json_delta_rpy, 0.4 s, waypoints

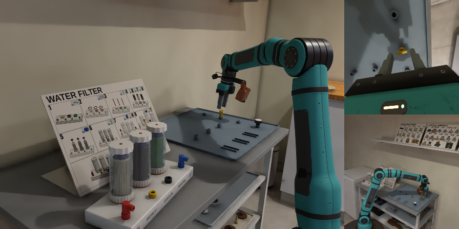R 642 -481 80, 13 0 -99, -2 -100 0, 45. Camera 10 891 461, 54 -79 -28, -82 -57 4

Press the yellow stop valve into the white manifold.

{"arm": {"position": {"x": -0.5, "y": -0.2, "z": -27.1}, "rotation": {"roll": 0.1, "pitch": 0.0, "yaw": 0.0}}}
